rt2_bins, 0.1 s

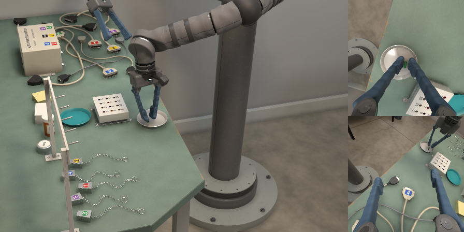R 453 -241 147, 14 77 -62, 92 13 38, 124. L 649 76 35, 5 13 -99, 93 -36 0, 11. Camera 1866 1102 1128, -66 -50 -57, -62 79 3

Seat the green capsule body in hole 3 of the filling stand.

0 128 128 128 128 128 128 0 128 128 125 128 128 127 232
